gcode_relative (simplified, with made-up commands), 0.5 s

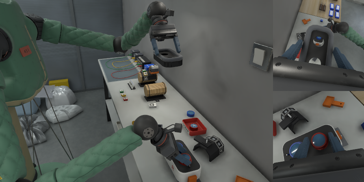R 835 -407 87, 73 1 -69, 1 -100 0, 54. L 801 -132 420, 16 -69 -71, -97 -22 0, 88. Base. Camera 642 -1006 674, 2 89 -45, 100 -3 -2

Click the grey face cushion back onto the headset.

T1 G91 G1 X-2.0 Y-1.6 Z24.6
T2 G91 G1 X2.1 Y-20.6 Z-19.4 A0.0 B0.0 C0.0 S78.0
